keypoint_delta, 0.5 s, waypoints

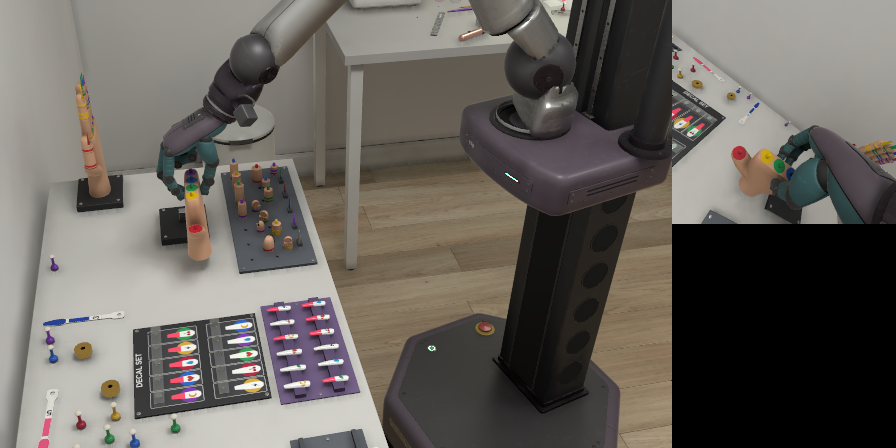R -224 714 1086, 0 100 0, -98 0 -20, 21, tips 16 29 124, 23 65 125, 6 64 125, -10 42 56, -22 42 51. Base. Camera 1629, 1 58 81, 100 -1 0

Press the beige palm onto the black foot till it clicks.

R461472596488500497516500503t501520493i499492497m500490496r500500500l500500500
